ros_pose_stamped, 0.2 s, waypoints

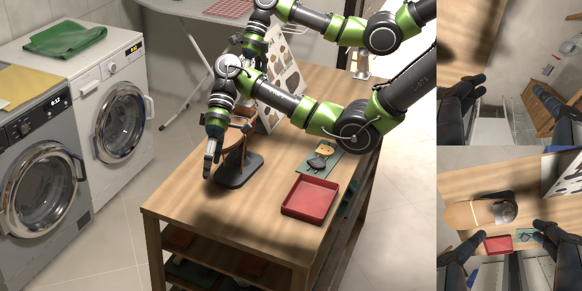R 696 6 314, 0 -1 -100, 2 -100 1, 78, tips 0 -48 145, 12 47 147, -12 47 147. L 610 383 267, 3 27 -96, -39 89 24, 77, tips 0 48 146, 12 -46 147, -12 -46 147. Base. Camera 61 1214 1019, 44 -69 -57, -85 -53 -1
right_pose: {position: {x: 0.6964, y: 0.0058, z: 0.3140}, orientation: {x: 1.000, y: 0.012, z: -0.001, w: 0.003}}
right_gripper: {position: 0.0776}
right_thumb: {thumb_x: 0.0000, thumb_y: -0.0478, thumb_z: 0.1454}
right_index: {index_x: 0.0115, index_y: 0.0469, index_z: 0.1469}
right_middle: {middle_x: -0.0115, middle_y: 0.0469, middle_z: 0.1469}
left_pose: {position: {x: 0.6103, y: 0.3826, z: 0.2670}, orientation: {x: -0.197, y: 0.971, z: 0.131, w: 0.044}}
left_gripper: {position: 0.0772}
left_thumb: {thumb_x: 0.0000, thumb_y: 0.0478, thumb_z: 0.1457}
left_index: {index_x: 0.0115, index_y: -0.0465, index_z: 0.1468}
left_middle: {middle_x: -0.0115, middle_y: -0.0465, middle_z: 0.1468}
base: {forward: 0.0000, left: 0.0000, turn_left: 0.000}

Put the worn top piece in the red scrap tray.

right_pose: {position: {x: 0.6928, y: 0.0049, z: 0.3163}, orientation: {x: 1.000, y: 0.012, z: 0.000, w: 0.002}}
right_gripper: {position: 0.0782}
right_thumb: {thumb_x: 0.0000, thumb_y: -0.0481, thumb_z: 0.1454}
right_index: {index_x: 0.0115, index_y: 0.0473, index_z: 0.1469}
right_middle: {middle_x: -0.0115, middle_y: 0.0473, middle_z: 0.1469}
left_pose: {position: {x: 0.6069, y: 0.3817, z: 0.2693}, orientation: {x: -0.197, y: 0.970, z: 0.132, w: 0.045}}
left_gripper: {position: 0.0776}
left_thumb: {thumb_x: 0.0000, thumb_y: 0.0481, thumb_z: 0.1457}
left_index: {index_x: 0.0115, index_y: -0.0466, index_z: 0.1467}
left_middle: {middle_x: -0.0115, middle_y: -0.0466, middle_z: 0.1467}
base: {forward: 0.0197, left: 0.0097, turn_left: 0.023}
